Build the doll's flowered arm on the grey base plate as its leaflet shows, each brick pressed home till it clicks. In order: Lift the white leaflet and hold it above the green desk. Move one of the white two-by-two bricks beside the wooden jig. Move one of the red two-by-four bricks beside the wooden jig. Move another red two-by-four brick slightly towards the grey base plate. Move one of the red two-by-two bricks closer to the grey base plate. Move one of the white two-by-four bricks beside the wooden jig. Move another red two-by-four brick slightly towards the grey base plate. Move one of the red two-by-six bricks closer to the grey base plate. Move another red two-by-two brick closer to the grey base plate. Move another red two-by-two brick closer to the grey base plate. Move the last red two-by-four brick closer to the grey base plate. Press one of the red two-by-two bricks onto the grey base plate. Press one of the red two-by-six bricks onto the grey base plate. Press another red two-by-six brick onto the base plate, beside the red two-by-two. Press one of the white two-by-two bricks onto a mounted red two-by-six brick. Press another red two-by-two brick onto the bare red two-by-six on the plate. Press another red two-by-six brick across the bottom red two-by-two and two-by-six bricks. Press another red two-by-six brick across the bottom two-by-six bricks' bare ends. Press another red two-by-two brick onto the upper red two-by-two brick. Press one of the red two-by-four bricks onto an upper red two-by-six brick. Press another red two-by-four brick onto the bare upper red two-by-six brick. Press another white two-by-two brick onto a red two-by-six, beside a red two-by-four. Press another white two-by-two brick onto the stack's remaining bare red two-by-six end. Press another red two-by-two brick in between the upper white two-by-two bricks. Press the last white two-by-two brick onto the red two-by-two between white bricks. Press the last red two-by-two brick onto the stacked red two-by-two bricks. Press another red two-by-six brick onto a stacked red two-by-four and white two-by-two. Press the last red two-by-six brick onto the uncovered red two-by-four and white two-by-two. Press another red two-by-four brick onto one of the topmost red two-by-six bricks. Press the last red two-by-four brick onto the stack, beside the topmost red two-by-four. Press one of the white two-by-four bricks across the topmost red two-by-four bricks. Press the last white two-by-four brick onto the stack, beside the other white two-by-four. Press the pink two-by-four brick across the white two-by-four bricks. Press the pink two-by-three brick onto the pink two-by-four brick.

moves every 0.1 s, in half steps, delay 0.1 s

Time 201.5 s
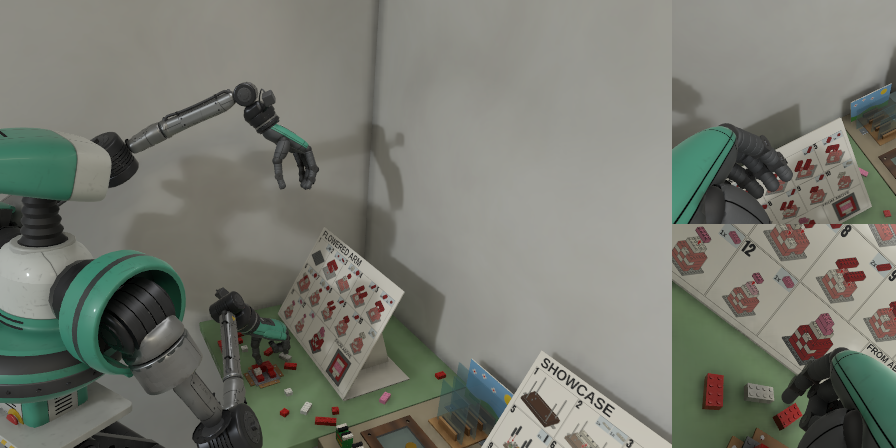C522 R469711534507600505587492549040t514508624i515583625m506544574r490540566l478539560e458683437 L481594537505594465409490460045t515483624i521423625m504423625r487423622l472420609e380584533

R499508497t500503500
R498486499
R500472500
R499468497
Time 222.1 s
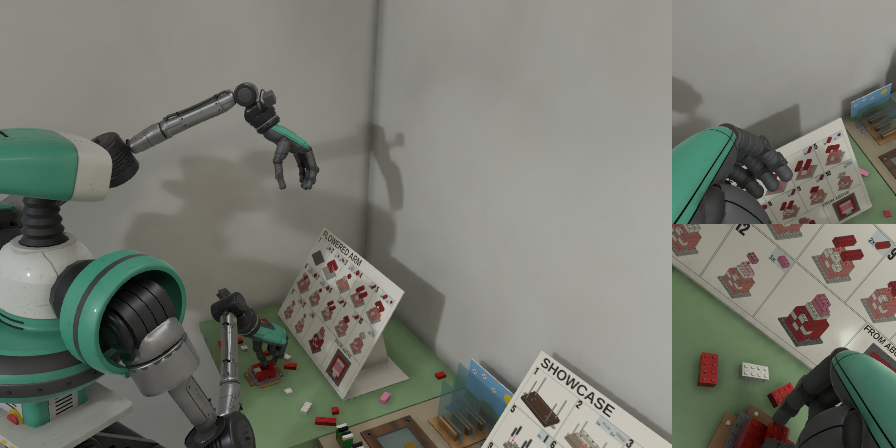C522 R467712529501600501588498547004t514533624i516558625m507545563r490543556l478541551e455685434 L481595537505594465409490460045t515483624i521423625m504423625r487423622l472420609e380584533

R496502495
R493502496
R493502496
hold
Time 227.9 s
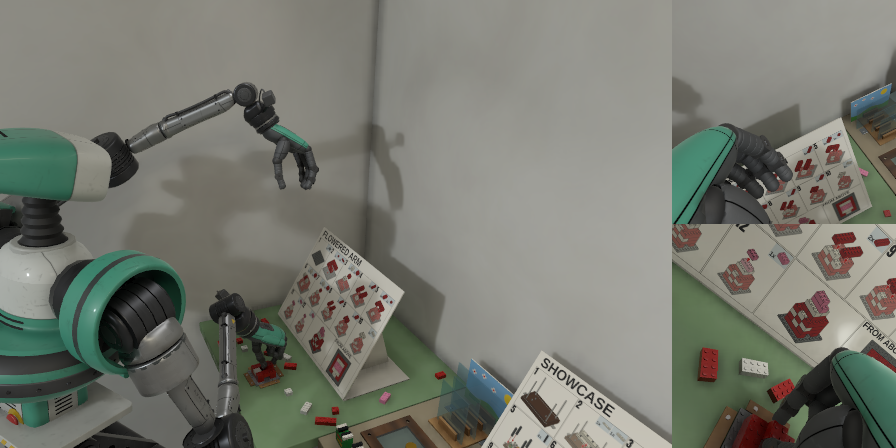C522 R467712528501600501588498547004t515533625i516558625m507545563r490543556l478541551e455685434 L481594537505594465409490460045t515483624i521423625m504423625r487423622l472420609e380584533

R508502502
R508502502
R510502503500500500500t500514496
hold
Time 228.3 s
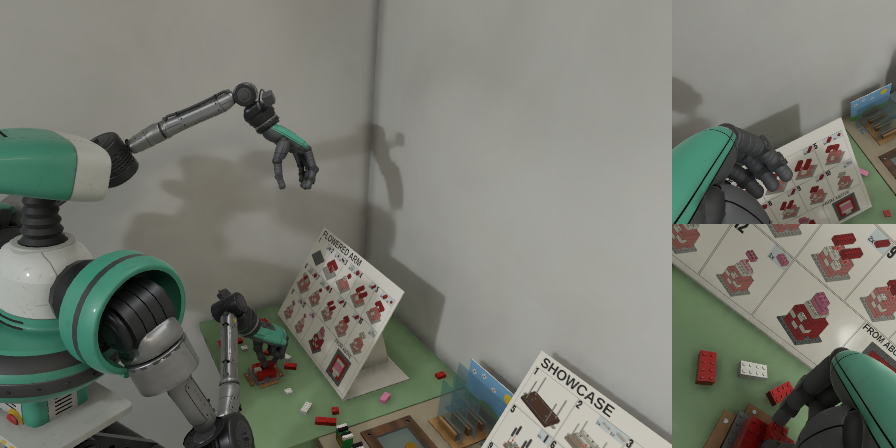C522 R468712529501600501588499547005t515532625i516557625m507545563r490543556l478541551e455685434 L481594537505594465409490460045t515483624i521423625m504423625r487423622l472420609e380584533

hold
hold
R503502502500498500500
R502502501500496500500
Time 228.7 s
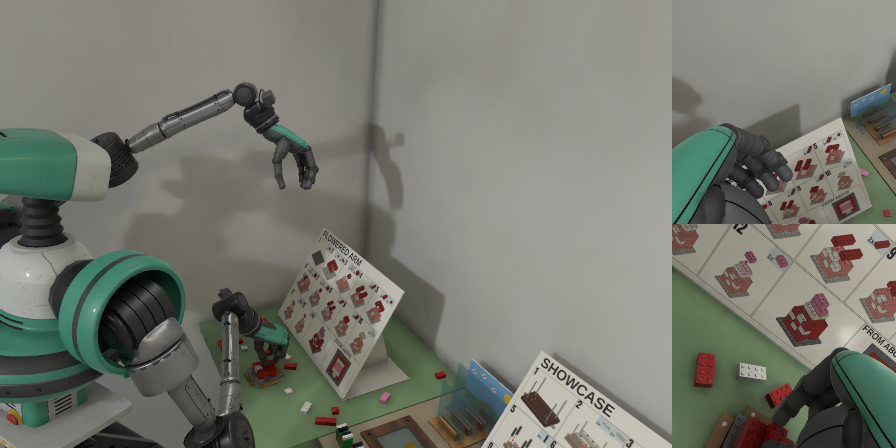C522 R468711529501600501588499547005t515532625i516557625m507545563r490543556l478541551e455685434 L481594537505594465409490460045t515483624i521423625m504423625r487423622l472420609e380584533

R500502500
R497502498
R495502497
R495502497
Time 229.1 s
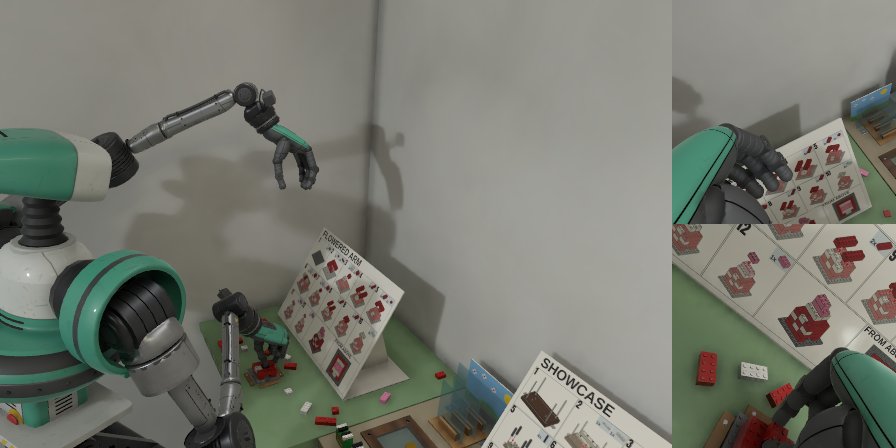C522 R467711529501600501588499548005t514532625i516557625m507545563r490543556l478541551e455685434 L481595537505593465409490460045t515483624i521423625m504423625r487423622l472420609e380584533

R495500497
R495500497
R497500498
hold
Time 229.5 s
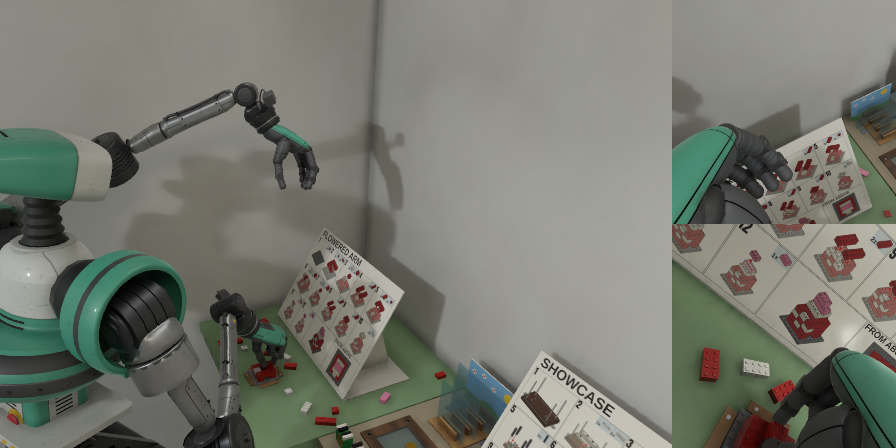C522 R467712528501600501588499548004t515533625i516558625m507545563r490543556l478541551e455685433 L481595537505593465409490460045t515483624i521423625m504423625r487423622l472420609e380584533

hold
R501500498500502500500
R503502499e506498501
R504502500500502500500
R508502502
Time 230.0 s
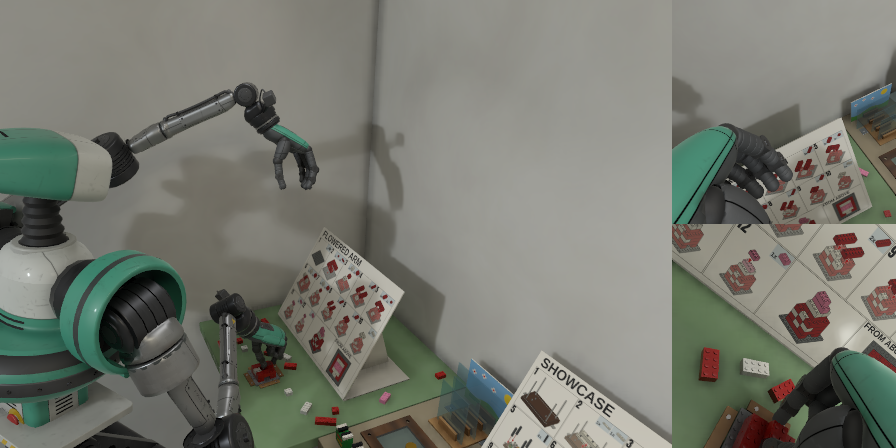C522 R467712528501600501588499548004t515533625i516558625m507545563r490543556l478541551e456685434 L481595537505593465409490460045t515483624i521423625m504423625r487423622l472420609e380584533

R508502502
R508502502
R510502503
R510502503t500514495i501490497
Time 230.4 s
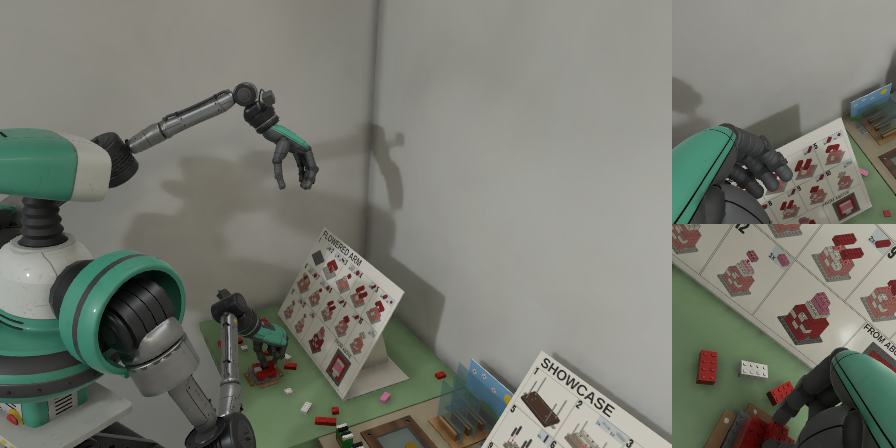C522 R468712529501600501588499547005t514532625i516557625m507545563r490543556l478541551e456685434 L481594537505594465409490460045t515483624i521423625m504423625r487423622l472420609e380584533

R508504502
hold
hold
hold
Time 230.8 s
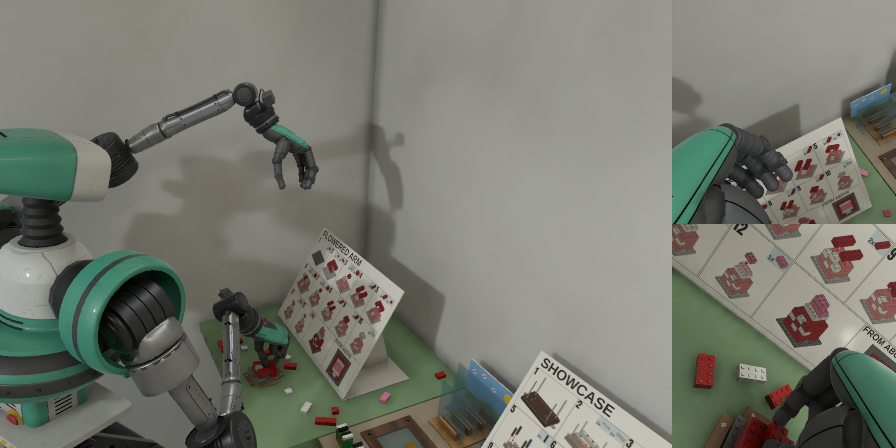C522 R468711529501600501588499547004t514532624i516558625m507545563r490543556l478541551e456685434 L481594537505594465409490460045t515483624i521423625m504423625r487423622l472420609e380584533

R502504501500504500500
R499502502
R497502501
R497502498500502500500
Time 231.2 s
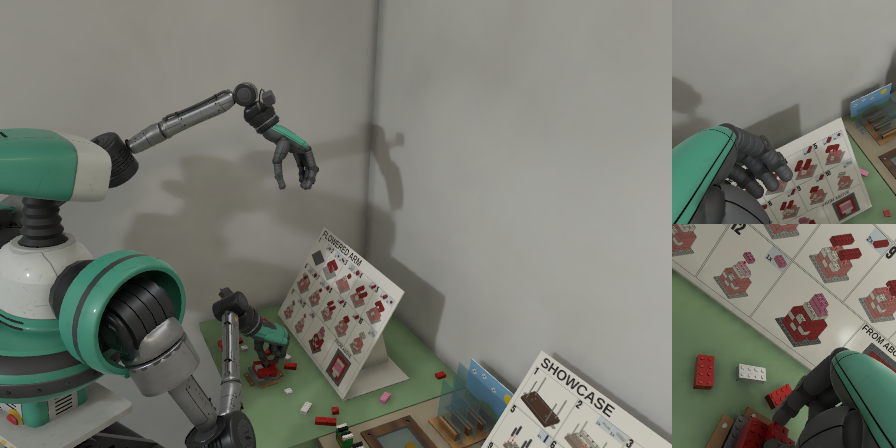C522 R468711529501600501589499546004t514533624i516558625m507545563r490543556l478541551e455685435 L481594537505594465409490460045t515483624i521423625m504423625r487423622l472420609e381584533

R495504497
R493502496
R493502496
R493502496
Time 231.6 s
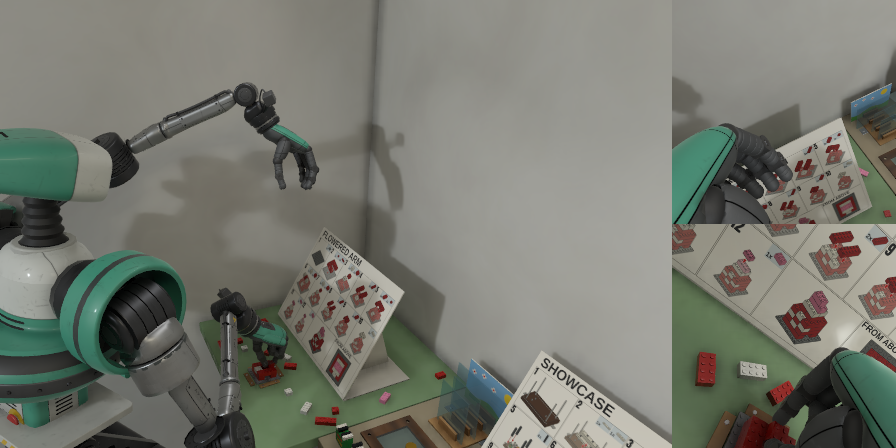C522 R467712529501600501589499545004t514533624i516558626m507545563r490543556l478541551e455685434 L481595537505593465409490460045t515483624i521423625m504423625r487423622l472420609e381584533

hold
hold
hold
R502502501500498500500
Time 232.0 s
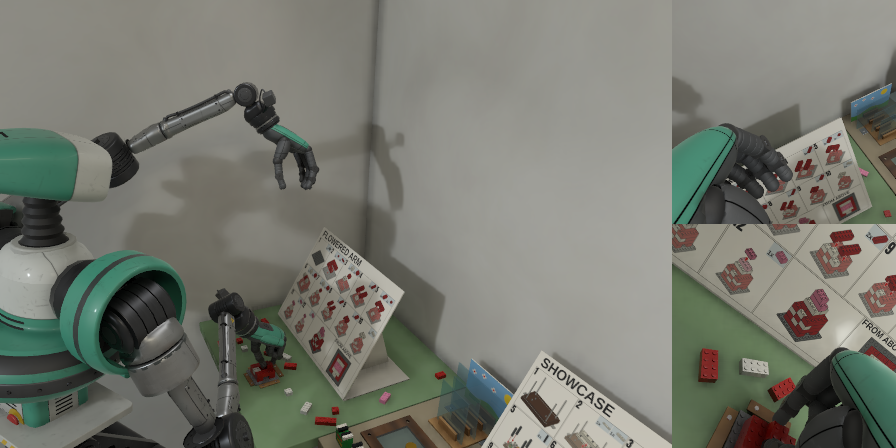C522 R466712528501600501589499545004t514533624i516558626m507545563r490543556l478541551e455685434 L481595537505594465409490460045t515483624i521423625m504423625r487423622l472420609e380584533

R503502502500496500500
R505502503
R507502504500498500500
R508502502
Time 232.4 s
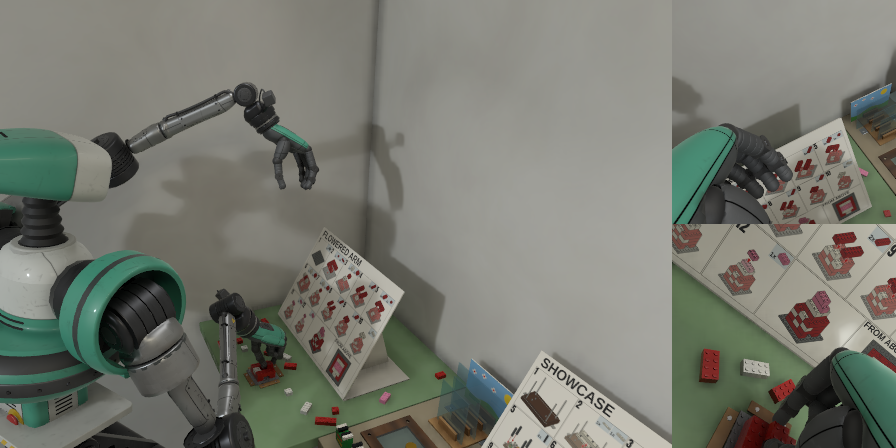C522 R467712528501600501588499547004t514533624i516558625m507545563r490543556l478541551e455685434 L481594537505594465409490460045t515483624i521423625m504423625r487423622l472420609e380584533

R510502503
R510502503
R510502503
hold
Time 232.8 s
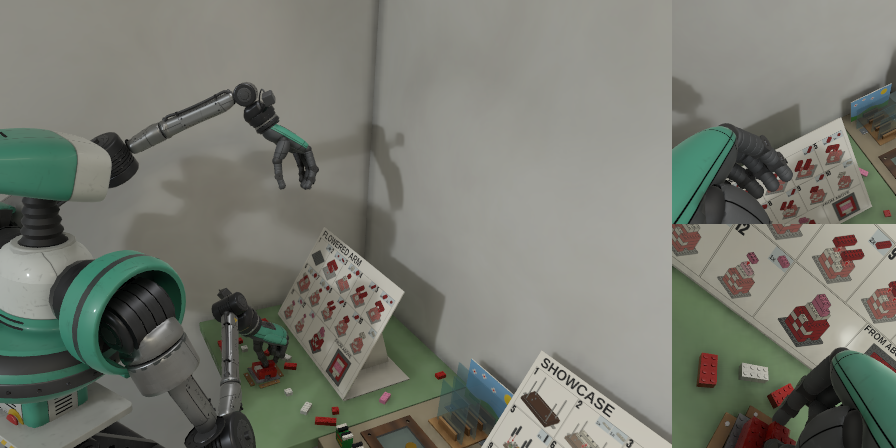C522 R468711529501600501588499547004t514533624i516558625m507545563r490543556l478541551e456685435 L481594537505594465409490460045t515483624i521423625m504423625r487423622l472420609e380584533

hold
hold
R503504499
R499504497
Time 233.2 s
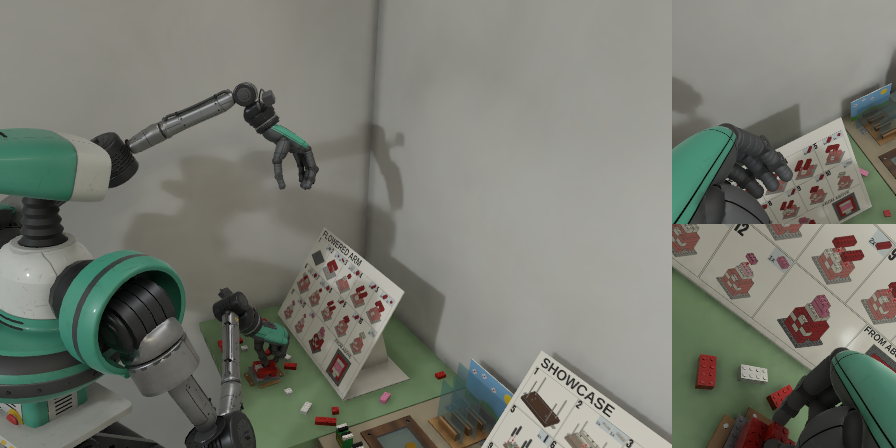C522 R468711529500600501588499547004t514532624i516558625m507545563r490543556l478541551e456685435 L481594537505594465409490460045t515483624i521423625m504423625r487423622l472420609e380584533

R498504496
R498502496t502513496i502489496
R496502495
R495502497
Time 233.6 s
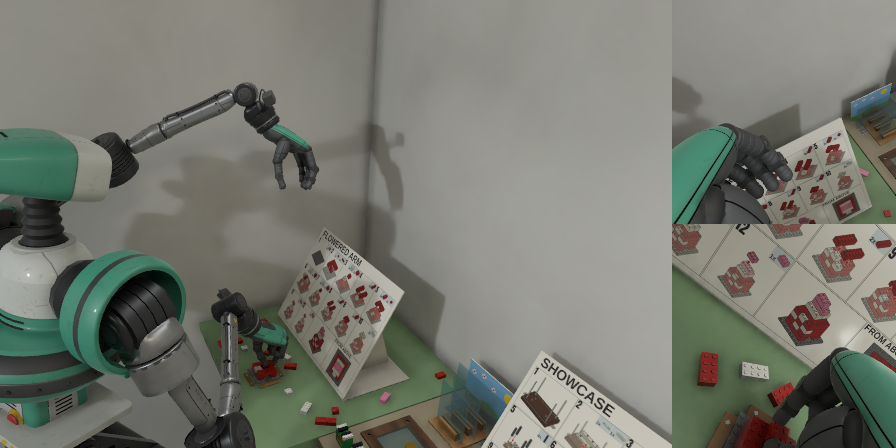C522 R467712529501600501588499547004t514533624i516558625m507545563r490543556l478541551e455685434 L481595537505593465409490460045t515483624i521423625m504423625r487423622l472420609e381584533

R495500497
hold
R497500498
hold
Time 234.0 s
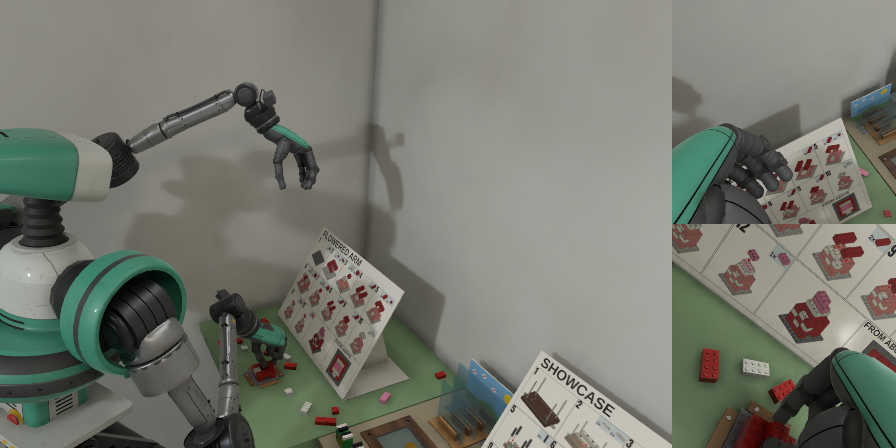C522 R467712528501600501588499547004t514533624i516559625m507545563r490543556l478541551e455685434 L481595537505593465409490460045t515483624i521423625m504423625r487423622l472420609e381584533

hold
hold
R502500501t501506498i501494498
R503500502t500499500i500499500
Ri500501500
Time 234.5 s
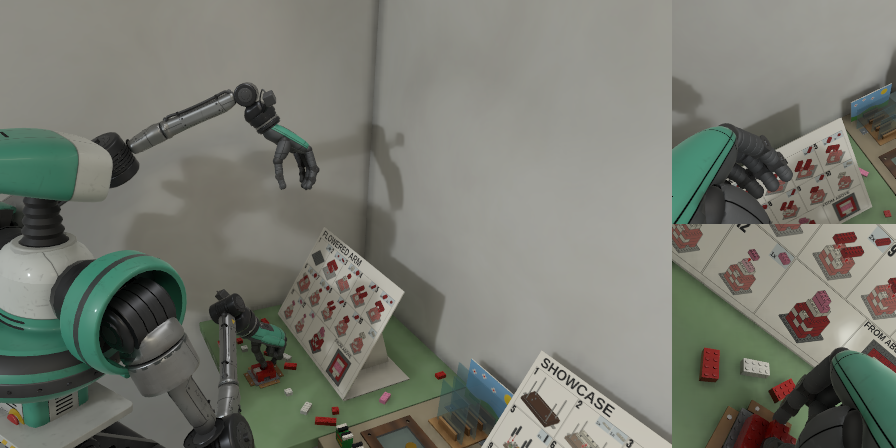C522 R467712528501600501588499547005t514532624i516559625m507545563r490543556l478541551e455685434 L481595537505594465409490460045t515483624i521423625m504423625r487423622l472420609e380584533

R502498501t500499500i500502500
R502494501t500499500i500503500
R502490501t500498500i499503500
R500478500t500495500i499506500m500499504r500498504l500500502
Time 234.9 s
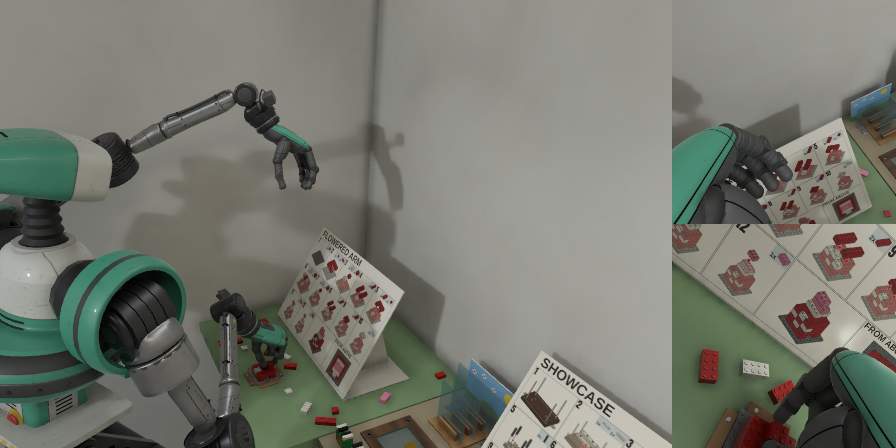C522 R467711529501600501588499547008t514530624i516562626m507545563r490543556l478541551e455685434 L481595537505593465409490460045t515483624i521423625m504423625r487423622l472420609e380584533

R500470500499500497500t501496500r500499503l500499503
R510470503503500490500t501498500m499499508r500498507l501498506
R518476509507500485500i500501500m499500505r500499504
R518484509509500485500m500501504r500500504l500500503
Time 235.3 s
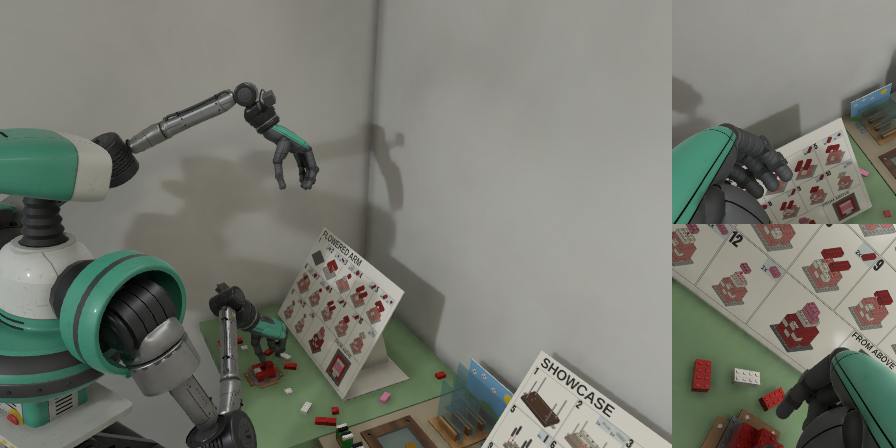C522 R469706529505600503588494547014t515527624i515567626m506543569r490541561l479540556e457684435 L481595537505593465409490460045t515483624i521423625m504423625r487423622l472420609e380584533

R513490506507500488500m500500502r500500502l500500502
R505496503504500493500m500500502r500500502l500500502
Rm500500502
Rm500500502r500499501
